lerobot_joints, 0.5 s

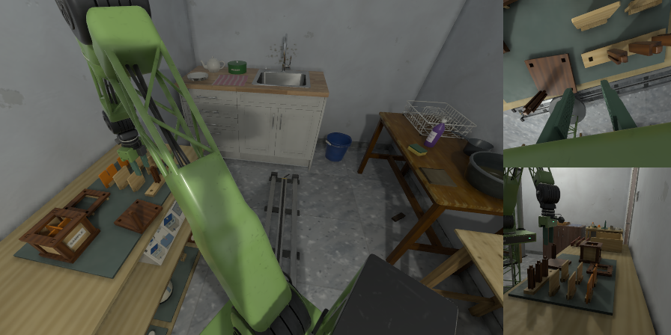R joints 5 35 108 1 37 -35, 802 -65 175, 0 1 -100, 49 -87 -1, 46. Torso joints 636. Base. Camera -4 131 767, 51 -57 -64, -74 -67 0
{"j1.pos": 5.1, "j2.pos": 34.8, "j3.pos": 108.3, "j4.pos": 0.6, "j5.pos": 36.9, "j6.pos": -34.8, "grip.pos": 44, "t1.pos": 636.3, "forward.pos": 0.0, "left.pos": 0.0, "turn_left.pos": 0.0}

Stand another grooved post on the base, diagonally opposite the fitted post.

{"j1.pos": 8.6, "j2.pos": 40.0, "j3.pos": 100.7, "j4.pos": 0.1, "j5.pos": 39.0, "j6.pos": -40.1, "grip.pos": 44, "t1.pos": 636.4, "forward.pos": 0.0, "left.pos": 0.0, "turn_left.pos": 0.0}
